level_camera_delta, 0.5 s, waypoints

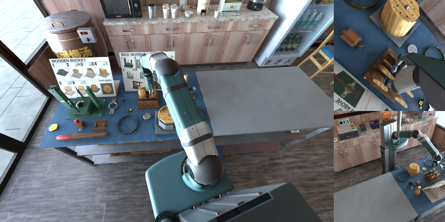R -113 704 714, -5 80 60, 6 60 -79, 10, tips 17 51 120, 23 75 98, 4 78 103. Base. Head -19 56. Camera 835, 0 82 57, 100 0 0

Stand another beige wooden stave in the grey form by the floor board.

R500533500500500500499t500500500i500500500m500500500 B500500500 E501500
